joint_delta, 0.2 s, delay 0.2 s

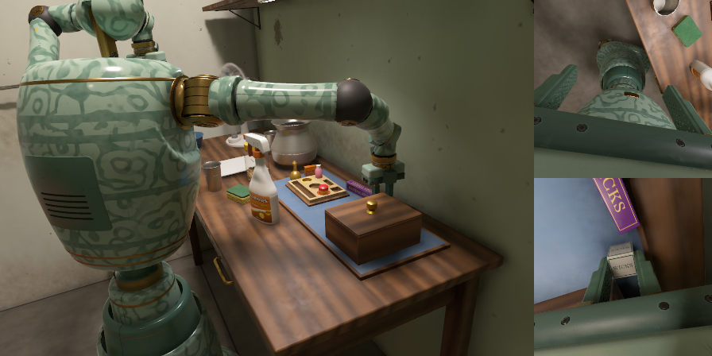R joints 74 89 -94 82 114 -70 -22, 357 -620 43, 0 0 -100, 54 -84 0, 29. L joints 149 28 -103 119 163 -97 112, 340 78 389, 0 0 -100, 0 -100 0, 110. Torso joints 270. Base. Camera -656 -639 560, 86 32 -39, 31 -95 -9

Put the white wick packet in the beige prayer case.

R525527542548507418610498
